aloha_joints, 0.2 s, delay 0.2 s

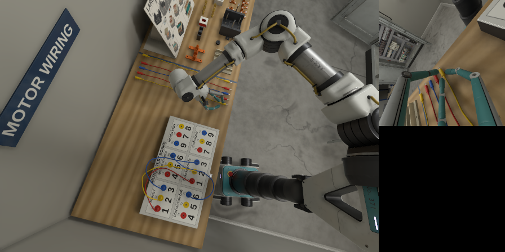R joints 88 56 -118 91 114 -103 31, 333 -416 37, -77 -2 -64, 64 2 -77, 20, tips 0 -16 199, 14 9 200, -14 9 200. Torso joints 427. Base. Camera 565 -60 847, -10 -25 -96, -99 -7 12
[1.536, 0.970, -2.057, 1.587, 1.992, -1.803, 0.535, 0.12, 0.000, -0.016, 0.199, 0.014, 0.009, 0.200, -0.014, 0.009, 0.200, 0.427, 0.000, 0.000, 0.000]

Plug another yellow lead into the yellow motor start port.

[1.529, 0.975, -2.058, 1.591, 1.982, -1.794, 0.531, 0.11, 0.000, -0.016, 0.199, 0.014, 0.009, 0.200, -0.014, 0.009, 0.200, 0.427, 0.000, 0.000, 0.000]
